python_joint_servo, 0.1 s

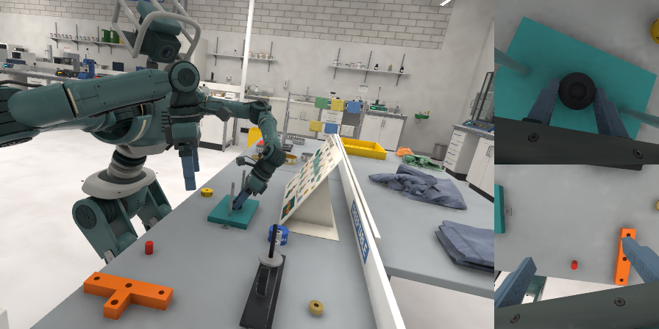R joints 121 86 -97 130 -77 98 26, 333 -330 232, 16 6 -98, 33 -94 0, 110. L joints 91 12 -111 83 -56 76 -108, 368 -5 39, -49 -9 -87, -18 98 -1, 43. Torso joints 351. Base. Camera 571 -902 448, -19 94 -28, 97 23 11
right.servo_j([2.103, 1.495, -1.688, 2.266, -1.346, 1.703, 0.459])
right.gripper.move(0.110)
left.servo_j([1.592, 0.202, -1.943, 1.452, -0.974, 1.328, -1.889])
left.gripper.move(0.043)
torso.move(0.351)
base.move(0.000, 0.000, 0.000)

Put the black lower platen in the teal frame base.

left.servo_j([1.584, 0.201, -1.946, 1.446, -0.979, 1.325, -1.894])
left.gripper.move(0.033)
